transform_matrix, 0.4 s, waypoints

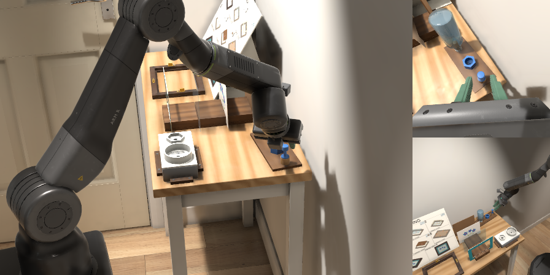R 655 233 83, 36 53 -77, 83 -56 0, 36. Base. Camera 114 -1154 989, 21 83 -51, 96 -27 -5
matrix: 0.428 0.829 0.361 0.655 0.635 -0.560 0.532 0.233 0.643 0.002 -0.766 0.083; gripper: 0.036
base: 0.000 0.000 0.000

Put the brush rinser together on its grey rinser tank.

matrix: 0.428 0.829 0.361 0.664 0.635 -0.560 0.532 0.246 0.643 0.002 -0.766 0.064
